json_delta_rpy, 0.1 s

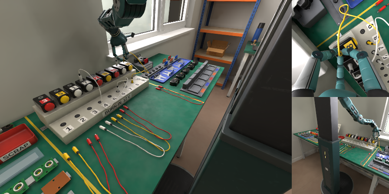R 552 -280 152, -11 -17 -98, -45 89 -10, 11, tips 0 -14 152, 11 7 152, -12 7 151. Base. Camera -50 304 442, 48 -66 -58, -80 -60 2

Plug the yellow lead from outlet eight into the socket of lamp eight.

{"arm": {"position": {"x": 0.7, "y": 0.8, "z": -0.1}, "rotation": {"roll": 1.6, "pitch": -1.0, "yaw": 0.0}, "grip": 0.00}}
